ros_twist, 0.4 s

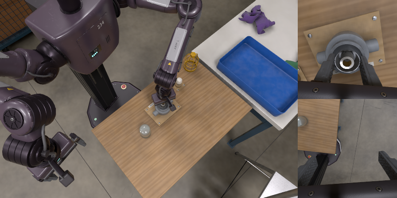R 383 -394 470, 0 0 -100, 0 -100 0, 110. L 428 50 79, 0 0 -100, -53 -85 0, 43. Base. Camera 637 -293 1095, -26 29 -92, 80 60 -4

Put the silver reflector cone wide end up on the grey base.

right_twist: {linear: {x: 0.000, y: 0.000, z: 0.000}, angular: {x: 0.00, y: 0.00, z: 0.00}}
right_gripper: {position: 0.110}
left_twist: {linear: {x: 0.000, y: 0.000, z: 0.000}, angular: {x: 0.00, y: 0.00, z: 0.00}}
left_gripper: {position: 0.060}
cmd_vel: {linear: {x: 0.000, y: 0.000}, angular: {z: 0.000}}
